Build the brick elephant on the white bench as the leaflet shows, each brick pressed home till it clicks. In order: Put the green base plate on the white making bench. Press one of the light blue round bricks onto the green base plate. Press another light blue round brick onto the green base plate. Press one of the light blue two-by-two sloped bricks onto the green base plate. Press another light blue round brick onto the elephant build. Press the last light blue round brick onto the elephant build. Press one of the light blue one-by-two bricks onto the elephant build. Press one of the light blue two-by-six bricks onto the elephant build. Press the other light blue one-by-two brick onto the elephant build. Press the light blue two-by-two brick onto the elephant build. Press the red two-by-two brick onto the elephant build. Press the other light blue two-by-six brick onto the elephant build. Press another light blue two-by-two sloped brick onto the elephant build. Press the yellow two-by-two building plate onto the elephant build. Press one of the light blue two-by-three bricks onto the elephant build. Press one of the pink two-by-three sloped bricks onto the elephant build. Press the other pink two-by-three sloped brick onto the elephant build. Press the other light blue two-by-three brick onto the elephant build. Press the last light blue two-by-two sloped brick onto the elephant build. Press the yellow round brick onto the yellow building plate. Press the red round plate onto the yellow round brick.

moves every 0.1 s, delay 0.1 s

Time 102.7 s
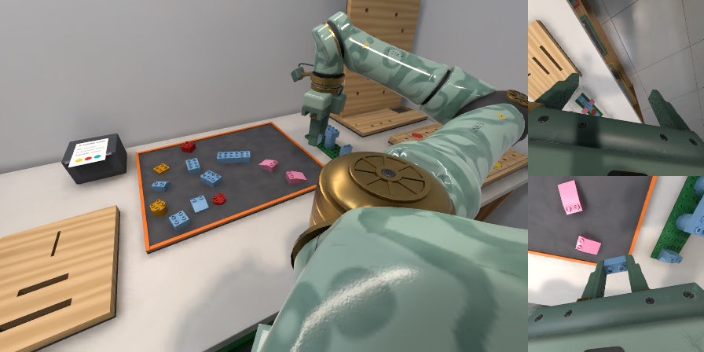C539 R535572374499600500562501578031e589539331 L414542226500600500472500404110e428497156 E427539

R545501526501520499500
R544504525501520499500
R540507523501518499500e502504496
R530511516501515499500
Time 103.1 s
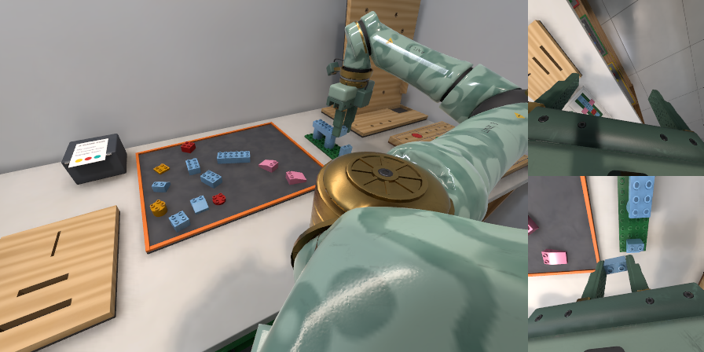C539 R554573386499600499582501557031e592537327 L415542226500600500472500404110e428496156 E427539

R518512510500511499500
R509508505500507499500
hold
hold
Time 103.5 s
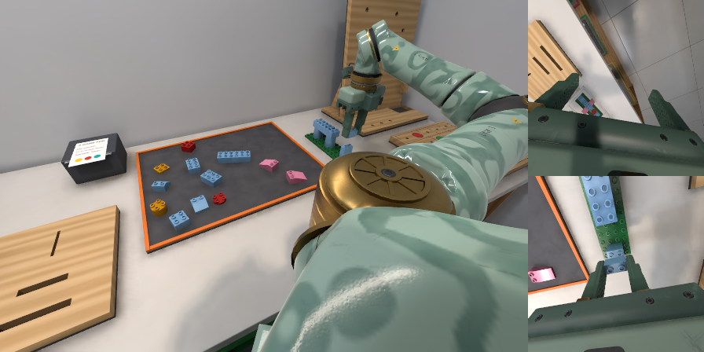C539 R561577390500600500590500544031e592539327 L415541226500600500472500404110e428496156 E427539

hold
hold
R500504499
R499508499
R500510500
